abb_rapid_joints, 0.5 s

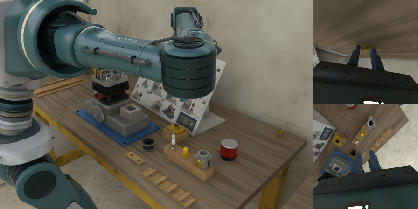R joints 93 84 -89 131 92 -93 84, 322 -331 263, 1 0 -100, -60 -80 0, 22. L joints 51 41 -67 31 -49 52 -91, 599 387 19, 47 -53 -70, 75 66 0, 29. Torso joints 436. Base. Camera -237 -821 619, 61 65 -46, 73 -69 0
T_ROB_R: MoveAbsJ [93.5,84.2,-89.3,131.0,92.5,-92.7,83.7], vmax, fine, tool0;
T_ROB_R: g_MoveTo 21.8;
T_ROB_L: MoveAbsJ [51.0,41.2,-67.0,31.4,-49.3,52.1,-91.1], vmax, fine, tool0;
T_ROB_L: g_MoveTo 29.0;
Set_torso [436.0];
Set_base [0.0,0.0,0.0];

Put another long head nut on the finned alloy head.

T_ROB_L: MoveAbsJ [51.3,39.9,-66.9,29.4,-49.2,52.5,-91.9], vmax, fine, tool0;
T_ROB_L: g_MoveTo 0.0;
